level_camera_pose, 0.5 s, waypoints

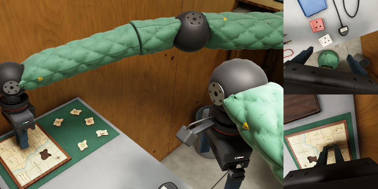R -344 611 558, -9 99 -9, -68 0 73, 21. L 151 468 353, 0 100 0, -18 0 98, 110. Camera 634, 0 62 79, 100 -1 0
R414653390491599491432500573021 L538617338500600500482500598110

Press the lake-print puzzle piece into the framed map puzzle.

R413653389491599491432500573012
